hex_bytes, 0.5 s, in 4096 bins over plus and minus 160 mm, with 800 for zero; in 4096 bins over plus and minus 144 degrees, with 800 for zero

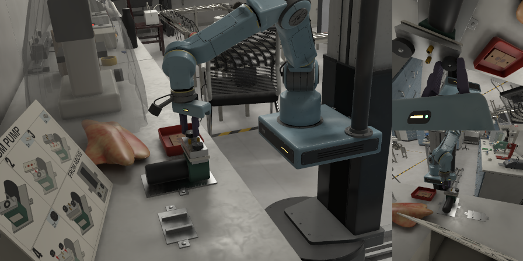R -61 448 1045, 0 100 -1, -77 1 64, 28. Camera 570, -3 40 92, 100 8 0

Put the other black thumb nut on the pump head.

76D7B58048027FDB1BFFF
